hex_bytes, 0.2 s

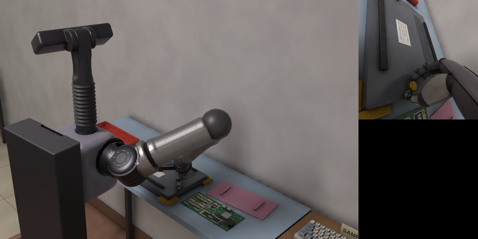R 25 948 1432, 0 100 0, 4 0 100, 25, tips 12 21 104, 20 58 105, 5 58 105, -9 34 55. Base. Camera 991, 1 43 90, 100 -3 0

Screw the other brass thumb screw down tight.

800800800800800800B1F800800800800800800800800800800800800800800800
